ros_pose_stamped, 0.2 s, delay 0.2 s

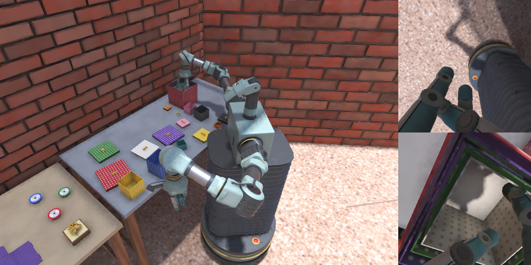R 326 -708 945, 3 2 -100, 71 70 3, 82, tips 0 34 130, 49 29 155, -49 28 155. L 402 420 1086, 0 0 -100, 69 -72 0, 32, tips 0 -34 130, 16 -14 157, -15 -7 155. Base. Camera 360 1024 1936, -6 -76 -64, -100 8 -1
right_pose: {position: {x: 0.3261, y: -0.7077, z: 0.9448}, orientation: {x: 0.385, y: 0.923, z: 0.015, w: 0.009}}
right_gripper: {position: 0.0821}
right_thumb: {thumb_x: 0.0000, thumb_y: 0.0336, thumb_z: 0.1300}
right_index: {index_x: 0.0494, index_y: 0.0285, index_z: 0.1546}
right_middle: {middle_x: -0.0490, middle_y: 0.0283, middle_z: 0.1545}
left_pose: {position: {x: 0.4020, y: 0.4200, z: 1.0861}, orientation: {x: -0.927, y: -0.375, z: 0.000, w: 0.001}}
left_gripper: {position: 0.0319}
left_thumb: {thumb_x: 0.0000, thumb_y: -0.0336, thumb_z: 0.1300}
left_index: {index_x: 0.0164, index_y: -0.0144, index_z: 0.1566}
left_middle: {middle_x: -0.0147, middle_y: -0.0074, middle_z: 0.1554}
base: {forward: 0.0000, left: 0.0000, turn_left: 0.000}

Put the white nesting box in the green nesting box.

right_pose: {position: {x: 0.3265, y: -0.7072, z: 0.9420}, orientation: {x: 0.385, y: 0.923, z: 0.016, w: 0.010}}
right_gripper: {position: 0.0602}
right_thumb: {thumb_x: 0.0000, thumb_y: 0.0334, thumb_z: 0.1302}
right_index: {index_x: 0.0204, index_y: 0.0154, index_z: 0.1541}
right_middle: {middle_x: -0.0225, middle_y: 0.0123, middle_z: 0.1540}
left_pose: {position: {x: 0.4020, y: 0.4204, z: 1.0859}, orientation: {x: -0.927, y: -0.375, z: 0.001, w: 0.001}}
left_gripper: {position: 0.0324}
left_thumb: {thumb_x: 0.0000, thumb_y: -0.0333, thumb_z: 0.1301}
left_index: {index_x: 0.0165, index_y: -0.0144, index_z: 0.1568}
left_middle: {middle_x: -0.0150, middle_y: -0.0078, middle_z: 0.1553}
base: {forward: 0.0001, left: 0.0001, turn_left: 0.000}
